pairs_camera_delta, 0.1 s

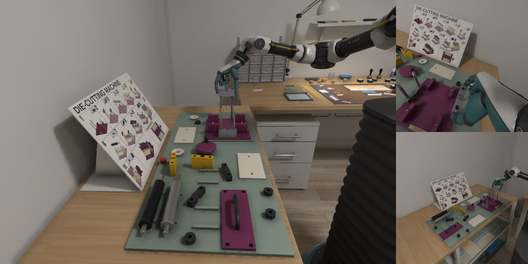R 125 -183 1037, 1 100 7, -100 0 9, 43, tips 14 7 124, 15 86 125, 6 45 62, -10 43 56, -22 42 51. Base. Camera 455, -4 -90 -44

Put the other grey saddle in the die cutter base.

position x=+1 y=+6 z=+3 grip=-15 thumb thumb_x=+1 thumb_y=+30 thumb_z=-4 index index_x=+3 index_y=-29 index_z=-4 middle middle_x=+0 middle_y=+0 middle_z=+0 ring ring_x=+0 ring_y=-1 ring_z=+0 little little_x=+1 little_y=-1 little_z=+0 | base forward=+0 left=+0 turn_left=+0.0
